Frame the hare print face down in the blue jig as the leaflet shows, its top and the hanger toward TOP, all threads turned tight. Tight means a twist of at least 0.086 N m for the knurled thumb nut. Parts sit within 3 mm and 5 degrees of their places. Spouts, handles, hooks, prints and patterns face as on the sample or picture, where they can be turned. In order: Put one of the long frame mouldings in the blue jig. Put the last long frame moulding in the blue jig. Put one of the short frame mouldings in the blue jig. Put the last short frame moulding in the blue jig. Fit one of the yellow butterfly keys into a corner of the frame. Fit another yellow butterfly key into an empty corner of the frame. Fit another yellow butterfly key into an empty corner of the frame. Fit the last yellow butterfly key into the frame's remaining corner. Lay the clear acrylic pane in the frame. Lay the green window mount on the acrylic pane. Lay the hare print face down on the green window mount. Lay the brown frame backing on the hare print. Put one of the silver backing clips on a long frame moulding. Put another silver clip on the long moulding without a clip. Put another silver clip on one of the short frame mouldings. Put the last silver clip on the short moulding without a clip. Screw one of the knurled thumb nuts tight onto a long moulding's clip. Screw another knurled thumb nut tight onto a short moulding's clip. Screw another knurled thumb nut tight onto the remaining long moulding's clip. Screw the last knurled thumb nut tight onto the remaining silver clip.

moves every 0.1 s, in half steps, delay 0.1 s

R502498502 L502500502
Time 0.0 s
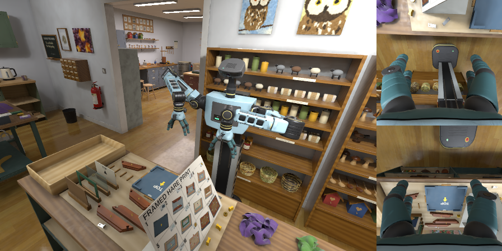C525 R487629505500600500586500449112t519434631i519566631m481566631r481434631e467555576 L550631452500600500414500551112t519566631i519434631m481434631r481566631e624587437

B500498503
B501492512
B503483524
B505474537
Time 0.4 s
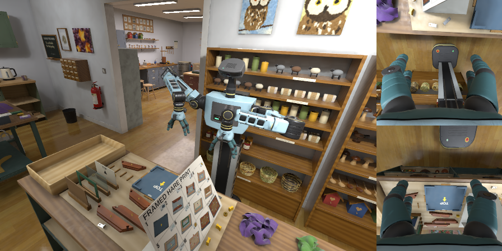C525 R487628504500600500587500451112t519434631i519566631m481566631r481434631e466555576 L551631452500600500413500549112t519566631i519434631m481434631r481566631e624587438

B506466548
B507459558
B509453566
B511448573
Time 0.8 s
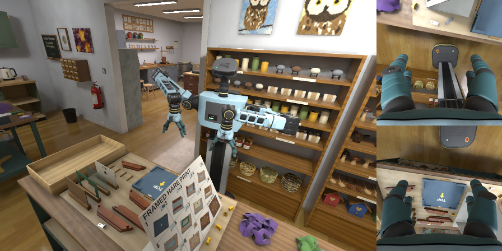C525 R480629496500600500593500464112t519434631i519566631m481566631r481434631e451555565 L551631454500600500407500536112t519566631i519434631m481434631r481566631e626587449

B512445579
B512443582
B512443583
B512443582
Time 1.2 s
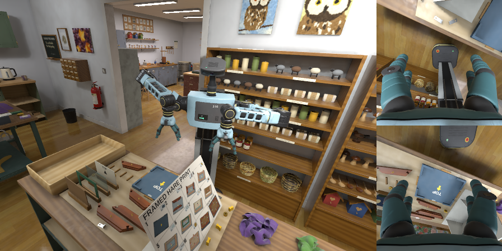C525 R472629481500600500599500486112t519434631i519566631m481566631r481434631e429555543 L550631456500600500401500514112t519566631i519434631m481434631r481566631e625587468

B512445580
R502500502 B511447575
B510452569
B508458560
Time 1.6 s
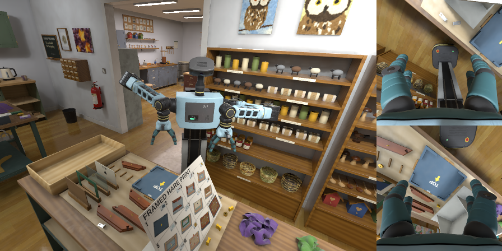C525 R468629466500600500600500508112t519434631i519566631m481566631r481434631e412555516 L550631459500600500400500492112t519566631i519434631m481434631r481566631e620587488

B506465551
B505472540
L505498505 B503481528
B502490515
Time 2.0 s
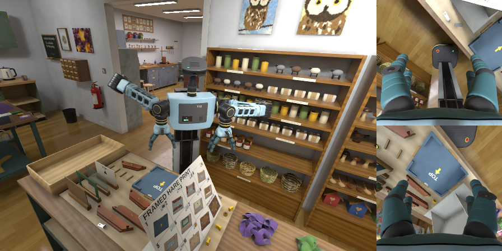C525 R467629456500600500598500521112t519434631i519566631m481566631r481434631e405555496 L550631460500600500402500479112t519566631i519434631m481434631r481566631e615587500

hold
hold
hold
hold
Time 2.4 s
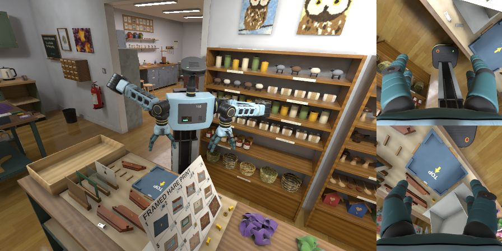C525 R468629455500600500597500523112t519434631i519566631m481566631r481434631e404555493 L550631460500600500403500477112t519566631i519434631m481434631r481566631e614587502

hold
hold
R494496497
R476492485496498499500
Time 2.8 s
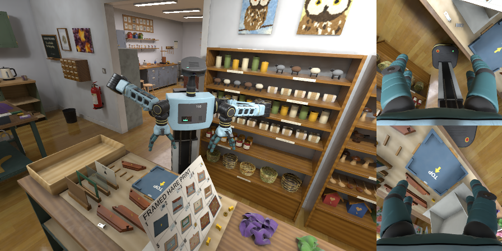C525 R468629455500600500597500523112t519434631i519566631m481566631r481434631e404555493 L550631460500600500403500477112t519566631i519434631m481434631r481566631e614587501

R449484467492496497500
R417482451487494494500e443548538
R391486442487490492500e430570546
R375500442487482492500
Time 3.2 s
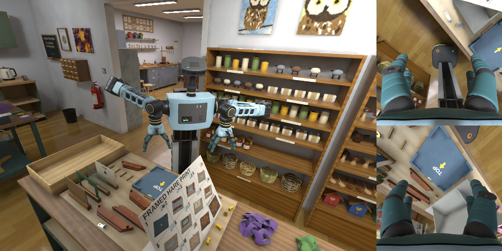C525 R459627449503600496597498525112t519434631i519566631m481566631r481434631e398559496 L550631460500600500403500477112t519566631i519434631m481434631r481566631e614587501

R376522448489472491500
R395548454493458493500e443646514
R430572459497444494500e464660487
R473588463502430498500e488664457
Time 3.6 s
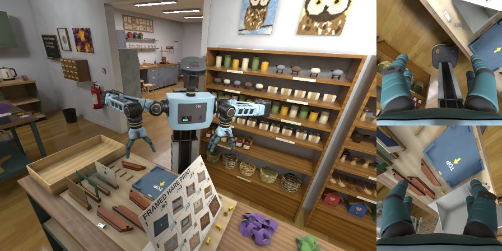C525 R440630440511599492591493541112t519434631i519566631m481566631r481434631e386578503 L550631460500600500403500477112t519566631i519434631m481434631r481566631e614587501

R516594466503418504500e517654429
R550586467501410510500e540634410
R574568466500408516500e559606399
R585548468496414519500e567572400
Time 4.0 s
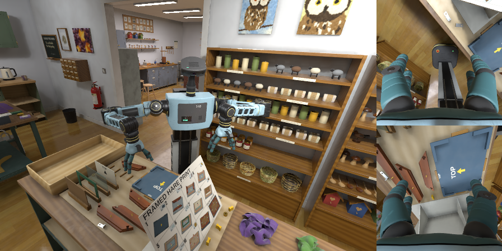C525 R441645434513599499564493577112t519434631i519566631m481566631r481434631e386603495 L550631460500600500403500477112t519566631i519434631m481434631r481566631e614587501

R581530475497424521500e565544412
R566516481494440517500
R543506488496460513500
hold
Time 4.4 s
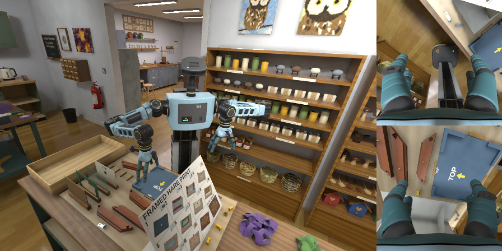C525 R453650429502600501528498596112t519434631i519566631m481566631r481434631e396613480 L550631460500600500403500477112t519566631i519434631m481434631r481566631e614587501

hold
hold
hold
hold
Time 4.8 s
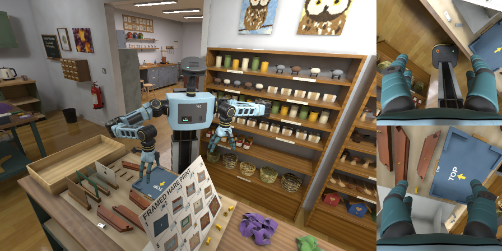C525 R455651428500600500522500597112t519434631i519566631m481566631r481434631e399614477 L550631460500600500403500477112t519566631i519434631m481434631r481566631e614587501

hold
hold
R503498504
R503498506
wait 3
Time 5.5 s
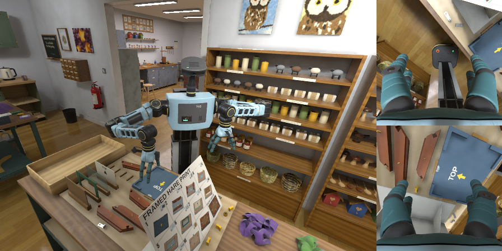C525 R455651429500600500522500597112t519434631i519566631m481566631r481434631e399614477 L550631460500600500403500477112t519566631i519434631m481434631r481566631e614587501

R494498489500502500500t500506500i500494500m500494500r500506500 L516496512500496500500
R486500474500506500500t500512500i500488500m500488500r500512500 L533494520500490500500
R475514453500512500500t500512500 L557492535500482500500
R469532438498518502500t500511500i500489500m500489500r500511500 L575494544500474500500
R463556424498522502500t500511500i500489500m500489500r500511500 L588496553500470500500
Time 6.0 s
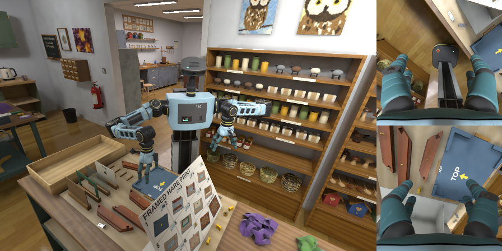C525 R453651425500600501525499597096t519445631i519556632m481556632r481444632e400614476 L554630463500600500404500473112t519566631i519434631m481434631r481566631e617587505

R461574419498526502500t500511500i500489500m500489500r500511500 L592500556500468500500
R458586417498526500500t500511500i500489500m500489500r500511500 L597504558500466500500
R457590419498528500500t500504500i500490500m500490500r500510500 L597508560502466500500
R459584423496526501500t500504500i500496500m500496500r500504500 L599510559502466500500
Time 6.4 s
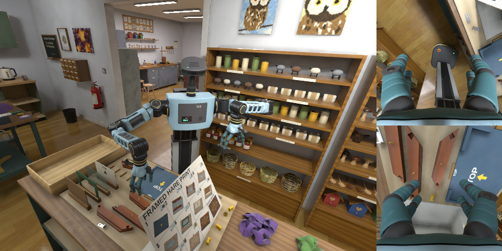C525 R447662412500600501538499593070t519458631i519544632m481544632r481456632e403617474 L569630471499600499410499456112t519566631i519434631m481434631r481566631e626590520

R462574430496522503500t500503500i500496500m500496500r500504500 L597512560502466500500
R470556444496518503500i500496499m500496499r500504499 L597514558502466498500
R478536459498512502500t500510499i500485498m500485498r500515498 L597516560502466498500
R489520475498508500500t500503499i500496499m500496499r500504499 L597518560502466498500
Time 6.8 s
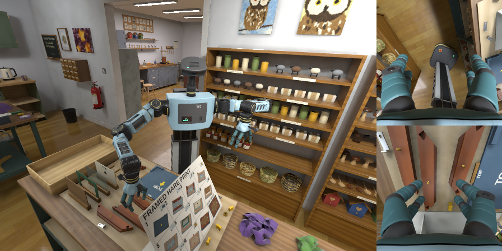C525 R441674400500600501550499587060t519462631i519538631m481538631r481462631e410621470 L584632480499600499420499440112t519566631i519434631m481434631r481566631e632593538

Rt500499500i500502500m500502500r500498500 L597520560500466498500
R498502498 L592520556500468498500
L586518553500470498500
L570514543502474500500
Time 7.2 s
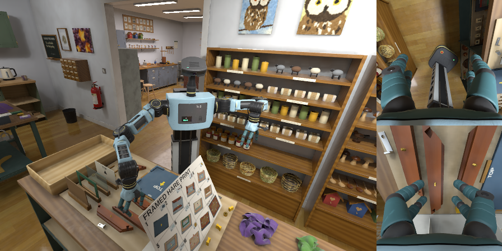C525 R439677396500600501553500585055t519464631i519535631m481535631r481465631e412621468 L600635489500600499433499426112t519566631i519434631m481434631r481566631e632596557

L553512531502480500500
L531508518
hold
hold
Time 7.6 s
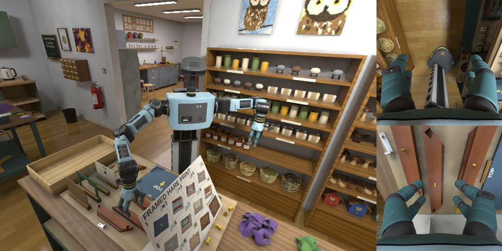C525 R439677396500600500553500585057t519463631i519537631m481537631r481463631e412621468 L610638495499600500443499418112t519566631i519434631m481434631r481566631e630597567

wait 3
L498498502
L499498504
hold
L499498504
hold
hold
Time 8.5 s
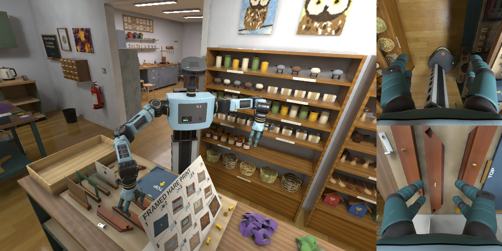C525 R439677396500600500553500585057t519463631i519537631m481537631r481463631e412621468 L611638495500600500443500418112t519566631i519434631m481434631r481566631e630597568

R498512500
R498524500
R498534500
R498534500
R500532500
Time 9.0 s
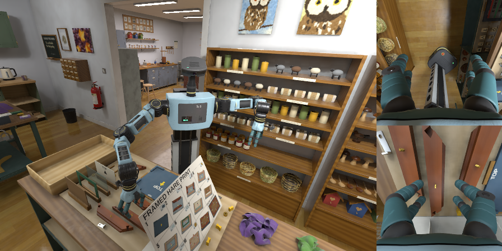C525 R439680396500600500553500585057t519463631i519537631m481537631r481463631e413622468 L611638495500600500443500418112t519566631i519434631m481434631r481566631e630597568

R500530502
R500530502498500500500
R498526502
R498518502
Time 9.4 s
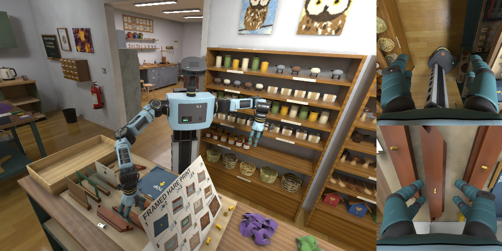C525 R439686396500600500553500585057t519463631i519537631m481537631r481463631e414624468 L611638495500600500443500418112t519566631i519434631m481434631r481566631e630597568

hold
hold
hold
hold
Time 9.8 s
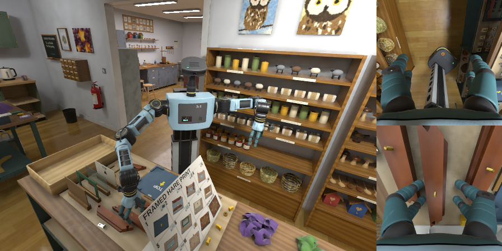C525 R439688396500600500553500585057t519463631i519537631m481537631r481463631e414625468 L611638495500600500443500418112t519566631i519434631m481434631r481566631e630597568

Rt500505500i500495500m500495500r500505500
hold
Rt500505500i500495500m500495500r500505500
Rt500499500i500495500m500495500r500505500
Ri500495500m500495500r500505500
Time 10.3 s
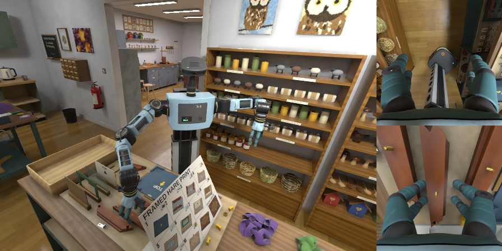C525 R439688396500600500553500585048t519468631i519532631m481532631r481468631e414625468 L611638495500600500443500418112t519566631i519434631m481434631r481566631e630597568

Rt500498500i500495500m500495500r500505500
Ri500495500m500495500r500505500
Ri500495500m500495500r500505500
Ri500495500m500495500r500505500
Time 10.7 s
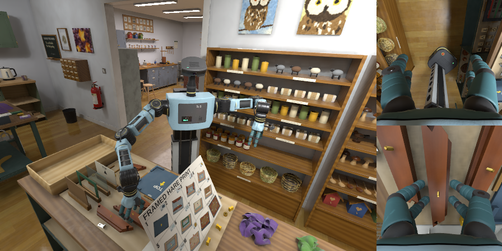C525 R439688396500600500553500585045t519466631i519527631m481527631r481472631e414625468 L611638495500600500443500418112t519566631i519434631m481434631r481566631e630597568

Ri500495500m500495500r500505500
Ri500495500m500495500r500505500
Ri500495500m500501500r500500499
Rt500504500i500496499m500495499r500505499
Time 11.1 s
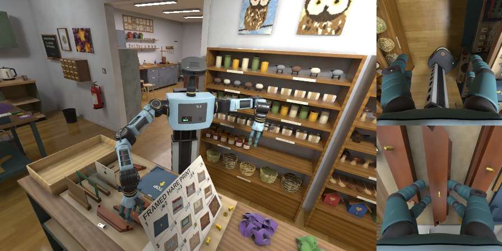C525 R439688396500600500553500585040t519466631i519522631m481523631r481475632e414625468 L611638495500600500443500418112t519566631i519434631m481434631r481566631e630597568

Rt500511498i500486495m500485495r500516495
Rt500517496i500478491m500476491r500525491
Rt500515495i500476489m500475489r500528489
Rt500512496i500478490
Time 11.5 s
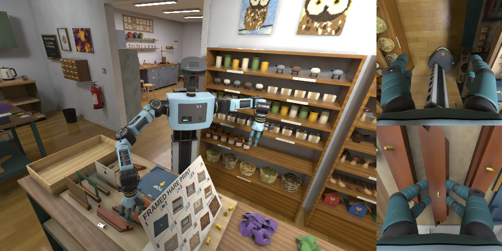C525 R439688396500600500553500585029t519473630i519518630m481520631r481476631e414625468 L611638495500600500443500418112t519566631i519434631m481434631r481566631e630597568

Rt500511497r500528489
R498490502
R498474502
R503456510
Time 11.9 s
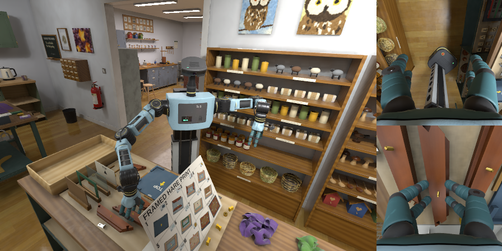C525 R439687396500600500553501585023t519476629i519515629m481517629r481478631e414625468 L611638495500600500443500418112t519566631i519434631m481434631r481566631e630597568

R510446527t500512497i500480492m500478491r500528489
R524440555i500482493m500479492
R536446588t500513496m500480492
R548460613
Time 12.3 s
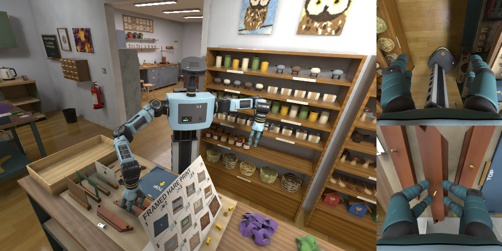C525 R441680399500600499553501585020t519476630i519512628m481514629r481478631e410623470 L611638495500600500443500418112t519566631i519434631m481434631r481566631e630597568

R554476628
R554492630
R551504622
R545510605
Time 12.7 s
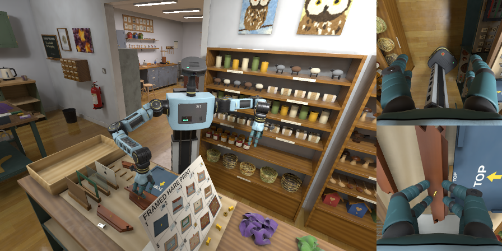C525 R450675420499600498553502585020t519476630i519512629m481514629r481478632e401621478 L611638495500600500443500418112t519566631i519434631m481434631r481566631e630597568

R535512582
R521510554
R512506529502500500500
R504504514
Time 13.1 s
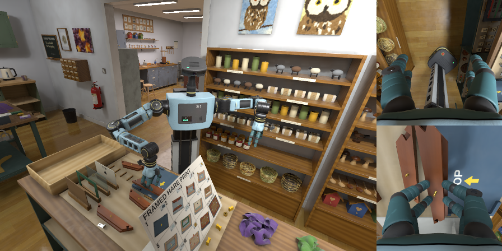C525 R455677432499600499553501585020t519476630i519512629m481514629r481478632e397620482 L611638495500600500443500418112t519566631i519434631m481434631r481566631e630597568

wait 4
Ri500483493r500529487
R498498500
hold
hold
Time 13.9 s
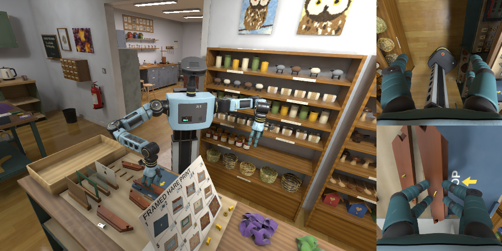C525 R456677434499600500553501585020t519476630i519512629m481514629r481478632e397620483 L611638495500600500443500418112t519566631i519434631m481434631r481566631e630597568

hold
R495512507490502497500
R492524513479502497500
R490532517473502496500
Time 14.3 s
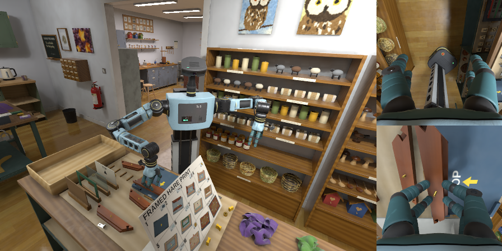C525 R455678434500600497553503585020t519476630i519512629m481514630r481478632e397620483 L611638495500600500443500418112t519566631i519434631m481434631r481566631e630597568

R492534517475500497500
R494532513484500498500
R497528506
R496524501i500481490m500484492r500520490
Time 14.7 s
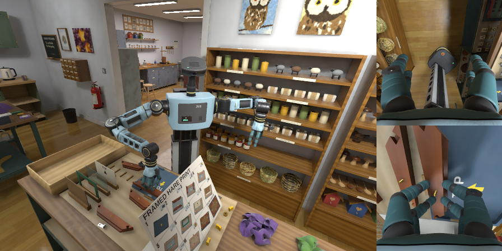C525 R454683436501599484553513584021t519475629i519512629m481509628r481495626e392618488 L611638495500600500443500418112t519566631i519434631m481434631r481566631e630597568

R496526499r500506497
hold
R494524497
hold
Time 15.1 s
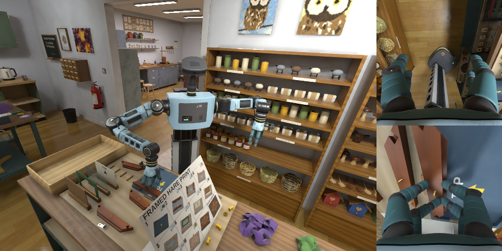C525 R455684436500598482553515583021t518475629i519511629m481509628r481497625e392618488 L611638496500600500443499418112t519566631i519434631m481434631r481566631e630597568

R493524495503502495500
hold
hold
hold
